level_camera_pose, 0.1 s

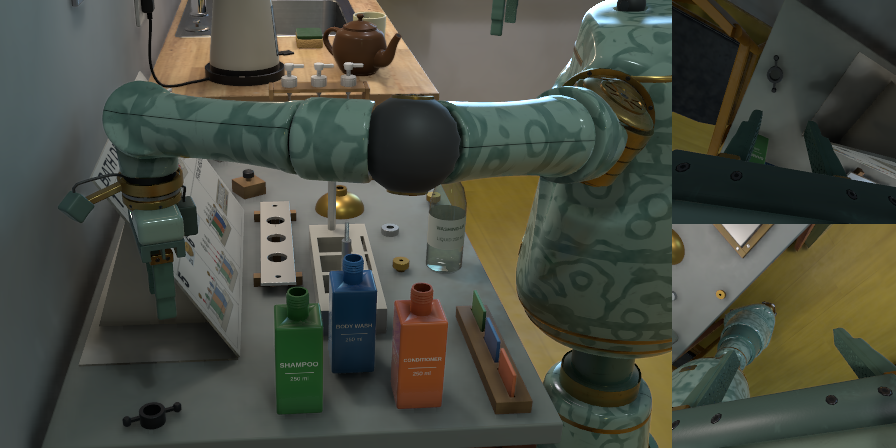R 321 338 1596, -1 100 0, 39 0 92, 110. L -195 494 838, 1 100 0, -34 0 94, 50. Base. Camera 651, 0 43 90, 100 -1 0
R580585649499600500539500592110 L451624460501600500466500594050 B500500500

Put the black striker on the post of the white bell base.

L447634453500600500461500592050
